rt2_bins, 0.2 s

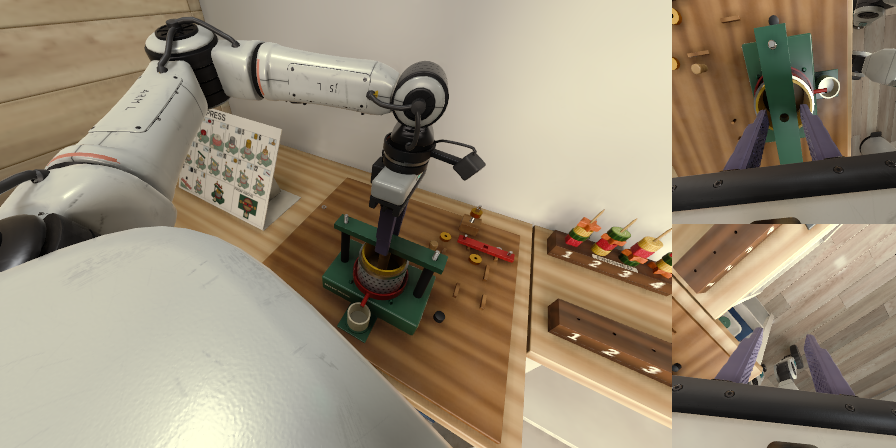R 490 -279 205, 0 0 -100, -50 -87 0, 60. L 420 217 193, 0 0 -100, -97 -26 0, 46. Base. Head 46 45. Camera 126 59 550, 49 51 -71, 72 -69 0

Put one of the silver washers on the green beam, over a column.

0 128 128 128 128 128 128 135 128 129 130 128 128 129 164 128 128 128 128 128
